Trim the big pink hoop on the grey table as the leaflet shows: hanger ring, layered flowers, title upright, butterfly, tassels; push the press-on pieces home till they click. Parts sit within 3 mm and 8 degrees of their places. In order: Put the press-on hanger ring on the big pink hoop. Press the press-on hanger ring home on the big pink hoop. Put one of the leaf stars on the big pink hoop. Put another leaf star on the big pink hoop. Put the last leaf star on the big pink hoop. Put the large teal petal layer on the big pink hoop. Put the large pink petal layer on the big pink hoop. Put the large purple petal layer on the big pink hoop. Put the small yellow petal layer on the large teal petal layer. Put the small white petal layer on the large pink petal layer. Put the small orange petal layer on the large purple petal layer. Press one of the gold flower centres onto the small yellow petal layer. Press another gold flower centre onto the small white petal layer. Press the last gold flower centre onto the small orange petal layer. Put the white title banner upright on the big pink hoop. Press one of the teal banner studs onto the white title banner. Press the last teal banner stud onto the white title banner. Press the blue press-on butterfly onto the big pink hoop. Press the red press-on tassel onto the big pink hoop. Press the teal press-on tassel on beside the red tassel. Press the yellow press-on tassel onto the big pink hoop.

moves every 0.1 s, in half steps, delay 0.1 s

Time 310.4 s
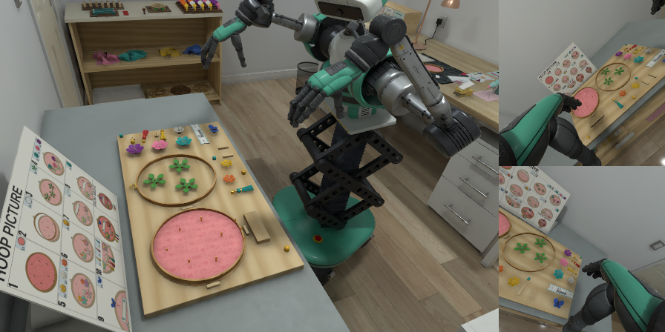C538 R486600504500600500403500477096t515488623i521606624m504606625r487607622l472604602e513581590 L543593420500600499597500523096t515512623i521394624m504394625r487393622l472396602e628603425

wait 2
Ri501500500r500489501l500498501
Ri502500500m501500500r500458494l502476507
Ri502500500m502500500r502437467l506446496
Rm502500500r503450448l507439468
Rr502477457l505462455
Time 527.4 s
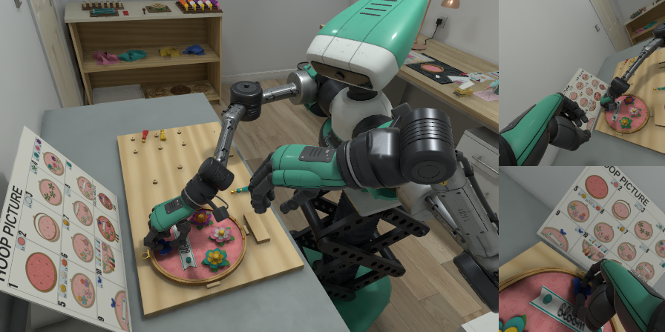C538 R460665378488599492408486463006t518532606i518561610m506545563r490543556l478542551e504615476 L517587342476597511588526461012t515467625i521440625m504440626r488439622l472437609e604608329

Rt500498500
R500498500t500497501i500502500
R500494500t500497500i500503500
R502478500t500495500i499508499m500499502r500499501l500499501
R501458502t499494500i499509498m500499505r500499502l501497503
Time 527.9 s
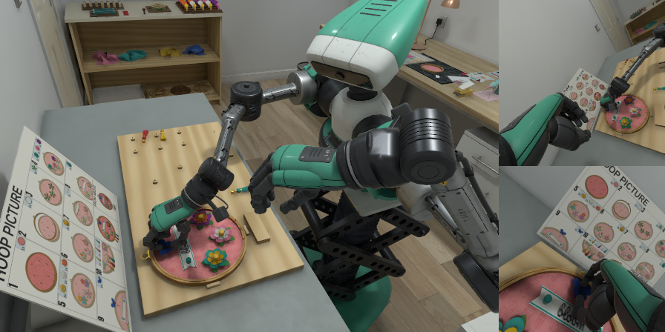C538 R460664378488599492408486463010t518529607i518563610m506545563r490543556l478542551e504615476 L517587341477597511588526461012t515467625i521440625m504440626r488439622l472437609e604608329

R500440502t499497500i499505499m500500506r500498506l500499504
R500432500m500500506r500499504l500499503
R502446500i500499500m500500506l500500505
R502464500m500499505r500498503e502478499
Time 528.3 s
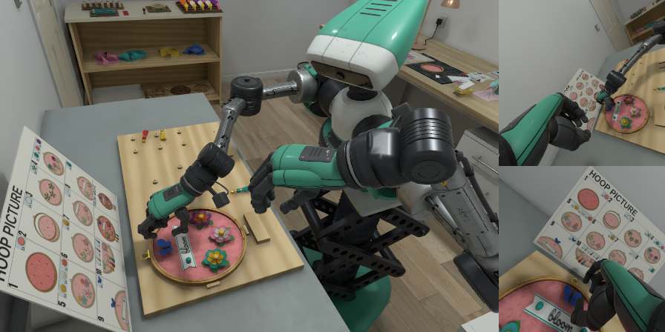C538 R460653378488599492408486463018t517524607i517570608m506545569r490541561l478540554e503611476 L517587342476597511588526461012t515467625i521440625m504440626r488439622l472437609e604608329

R500482500r500498503l501500504
Rr500499503
Rm500500501
Rr500501501
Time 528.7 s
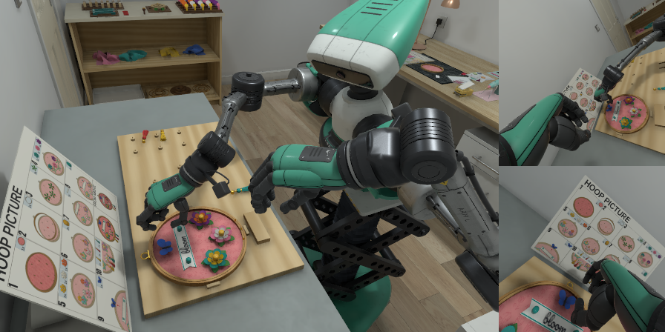C538 R460648378488599492408486463017t517525607i517570608m506544574r490539564l479539559e504608476 L517587342476597511588526461012t515467625i521440625m504440626r488439622l472437609e604608329

Rr500501501
Rr500501501 B499495507
B498486520
Rr500500501 B497477534
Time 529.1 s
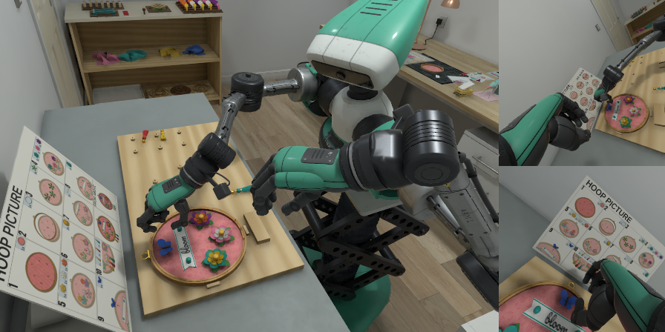C538 R461649377488599492409486461017t517525607i517570608m506544574r490540565l479540559e504608476 L518588341476597511589526462012t515467625i521440625m504440626r488439622l472437609e605608330

B497468547
B496460558
B496455567
B495451572
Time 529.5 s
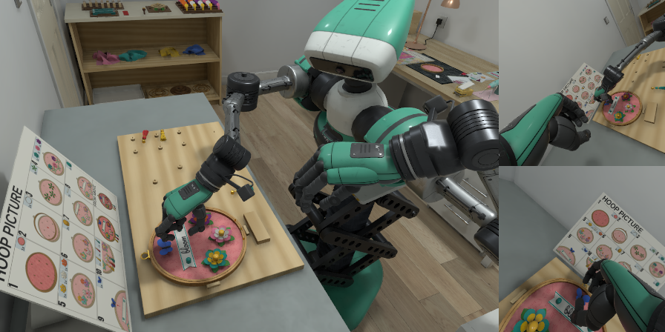C538 R473648372489599491416486448017t517525607i517570608m506544574r490540566l479540559e501608475 L535587345475597507593526476012t515467625i521440625m504440626r488439622l472437609e620608344

B495449575
B496449575
B496451572
R498502500 B496455565
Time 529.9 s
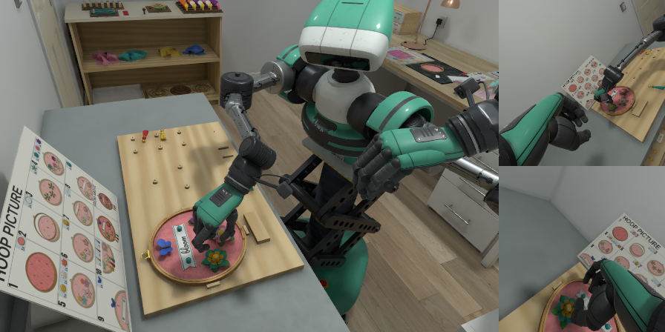C538 R491648367491599488429486431017t517525607i517570608m506544574r490540566l479540559e496608474 L558587355474597501596526497012t515467625i521440625m504440626r488439622l472437609e641608372

B496462556
B497470545
B497479532
B498488518
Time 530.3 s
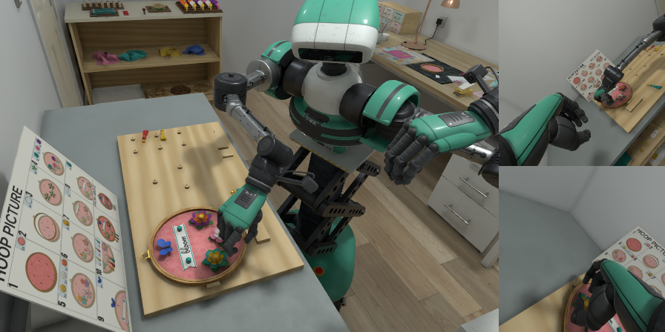C538 R504648367493599487440486421017t517525607i517570608m506544574r490540566l479540559e492608473 L572587365474597497596526512012t515467625i521440625m504440626r488439622l472437609e653608397

hold
hold
hold
hold
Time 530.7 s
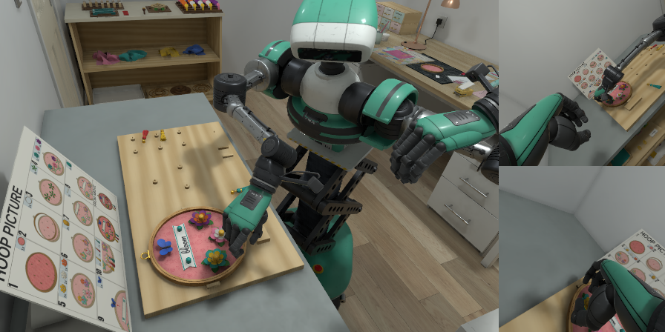C538 R506649366494599487442486420017t517525607i517570608m506544574r490540566l479540559e492608472 L574587365474597497596526514012t515467625i521440625m504440626r488439622l472437609e655608402

hold
hold
hold
hold
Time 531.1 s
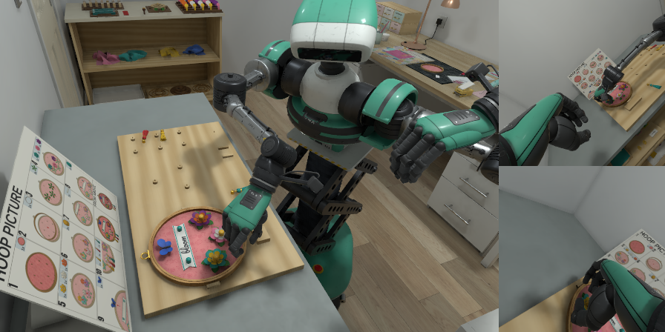C538 R506648366494599487442486420017t517525607i517570608m506544574r490540566l479540559e492608472 L574587366474597497596526514012t515467625i521440625m504440626r488439622l472437609e655608401

R490500516500492500500t501505500i501495500
R477500533502484500500t501502499i501497499m500500499
R462502550502474500500t500501500i500498500m499500500
R455504561501466502500i500499499m500500501
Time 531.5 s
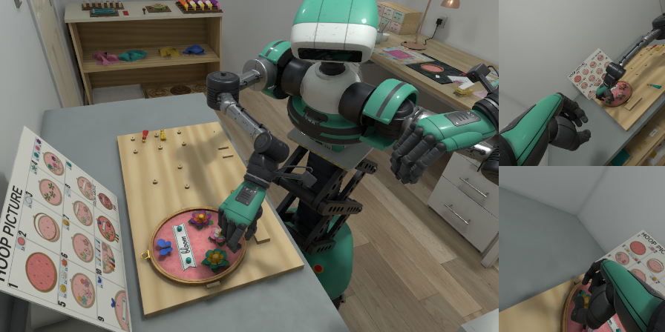C538 R503649371494599487449486415012t517528606i518566608m506544574r490540566l479540559e486608476 L574587365474597497596526514012t515467625i521440625m504440626r488439622l472437609e655608401

R451504570501464502500t500502499i500496499m500500499r500500499l500500499e419506580
R450504572502462500500t500503500i500498500m501500500r499500500l500499500e429504583
R450504572504460501500t500502499i500497499m500500499
R449504571504460501500t500501501i500500501m500500501r500500501l500500501
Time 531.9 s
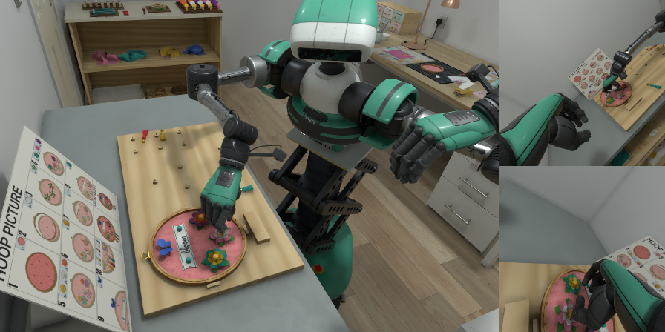C538 R493650385496599487473486405010t517529606i518564607m506543574r490540566l479539559e470610492 L574587365474597497596526514012t515467625i521440625m504440626r488439622l472437609e655607401

R448504573504462501500t500501500i500498500r500501500
R448504573502462500500t501504499i501495499m500500498r500501498l500501498
R449504571504462501500t501500500i500501500m500500501r500501500l501500500
R449504571503460503500t500499500i500502500m500500501r500500501e477508573
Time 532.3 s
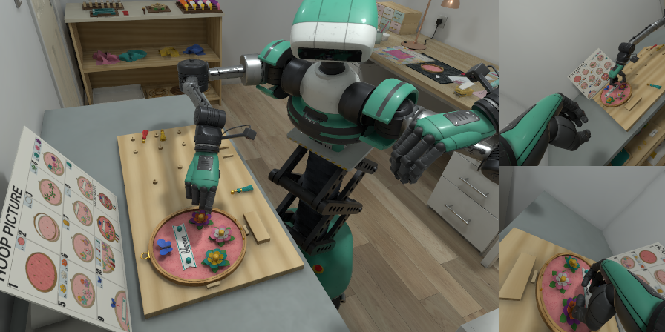C538 R482651401498599488501488401005t518532606i518561607m506543573r490541565l478540559e460613510 L573587365474597497596526514012t515467625i521440625m504440626r488439622l472437609e655607402

R449504571503460503500t500498501l500499501e483508572
R447504571502462500500e488512563
R449502571502462500500
R449506571504460501500
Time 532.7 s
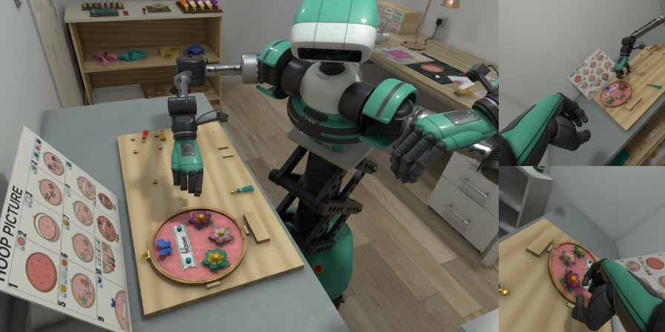C538 R471652416500599489529490405009t518530606i518564607m506543574r490540566l478539560e456615525 L574587365474597497596526514012t515467625i521440625m504440626r488439622l472437609e655608401

R449502571504460501500
R449506571504462501500
R449506571504462501500
R449504571504460501500e500500523
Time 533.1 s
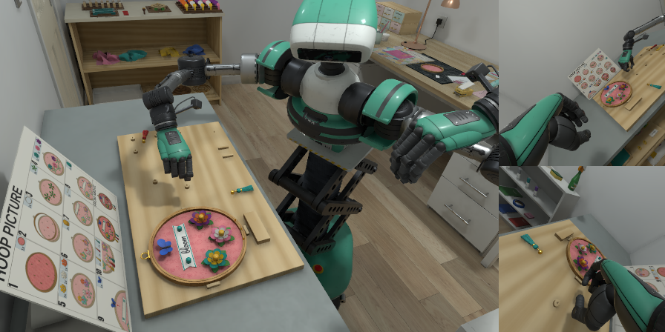C538 R461653431501600491555492417009t518530607i518564607m506543574r490540566l478539560e456619535 L574587365474597497596526514012t515467625i521440625m504440626r488439622l472437609e654608401

R449504571503460503500e500494516
R449504571503462503500
R449504571504462501500
R449506571504460501500
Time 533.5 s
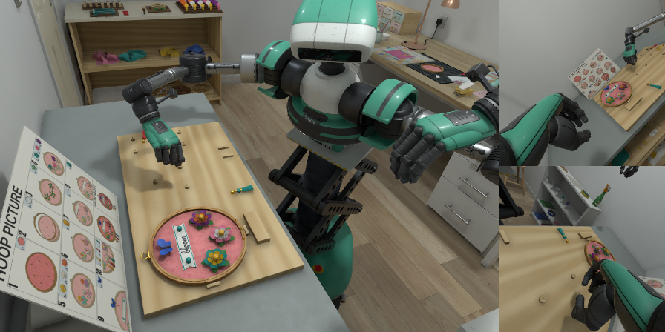C538 R450654446501600493576494435009t518530607i518564607m506543574r490540566l478539560e456619540 L574587365474597497596526514012t515467625i521440625m504440626r488439622l472437609e654608401

R449506569503460503500
R449506571505460503500
R449504571506462501500e500490494
R449504571504462501500e498488491
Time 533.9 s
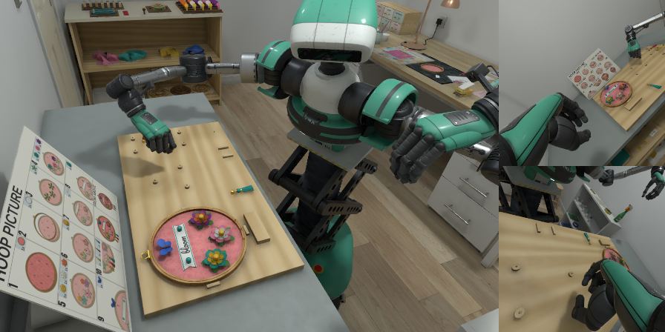C538 R439655462502600495591497459009t518530607i518564607m506543574r490540566l478539560e456619540 L574587365474597497596526514012t515467625i521440625m504440626r488439622l472437609e655608401

R450504572503460503500
R451504570505460503500
R452504566505462503500e499486487
R455506563503464503500e498464491
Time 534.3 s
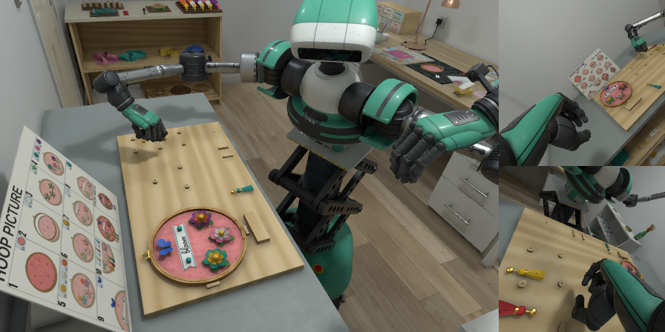C538 R429656477501600498599498486009t518530607i518564607m506543574r490540566l478539560e456617539 L574587365474597497596526514012t515467625i521440625m504440626r488439622l472437609e655608401

R457506561503468503500e498446493
R460506558503470503500e499446489
R471510540503478503500e501466490
R484516521502488500500e500492492
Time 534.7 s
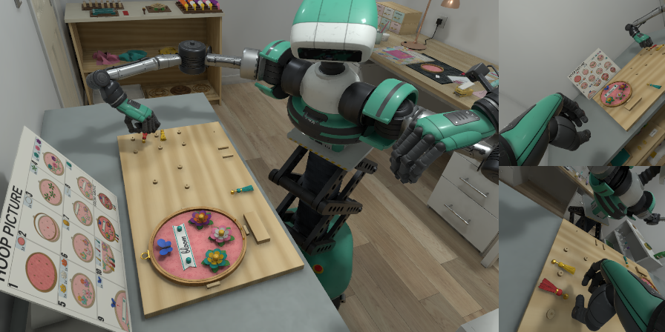C538 R420658489500600499600500509009t518530607i518564607m506543574r490540566l478539560e456608538 L574587365474597497596526514012t515467625i521440625m504440626r488439622l472437609e655608401

R494514509502496500500e499502496
hold
hold
hold
R500500500
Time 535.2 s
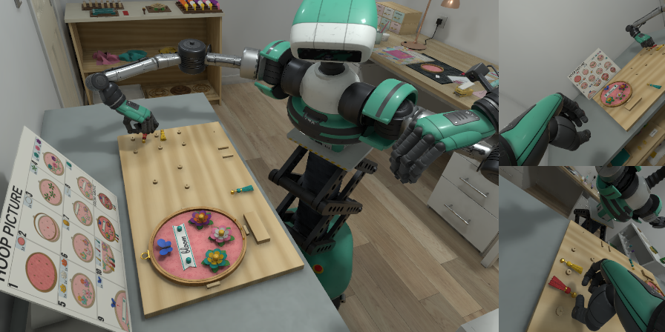C538 R419660491500600500599500512009t518530607i518564607m506543574r490540566l478539560e456607537 L574587365474597497596526514012t515467625i521440625m504440626r488439622l472437609e654608401

hold
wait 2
R500516498
R501534494
R501536496
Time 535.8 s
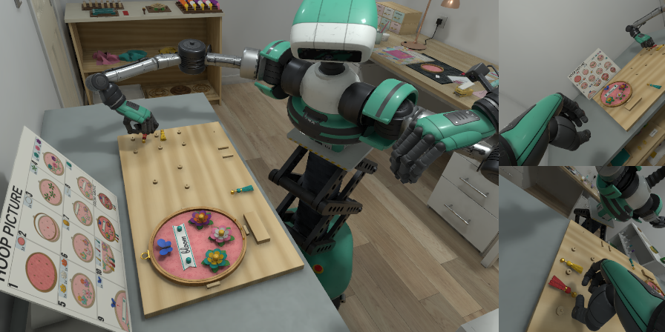C538 R419661491500600500599500512009t518530607i518564607m506543574r490540566l478539560e456608537 L574587365474597497596526514012t515467625i521440625m504440626r488439622l472437609e654608401

R500526498
R502516500
R502510500
hold
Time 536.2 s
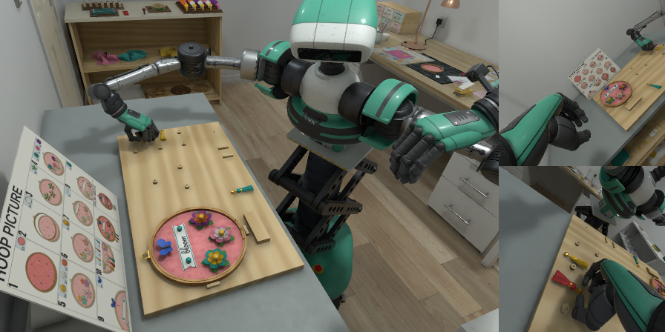C538 R419668490500600500599500512009t518530607i518564607m506543574r490540566l478539560e456610536 L573587365474597497596526514012t515467625i521440625m504440626r488439622l472437609e654608401

hold
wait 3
Rt500505500i500496501
hold
Ri501495500
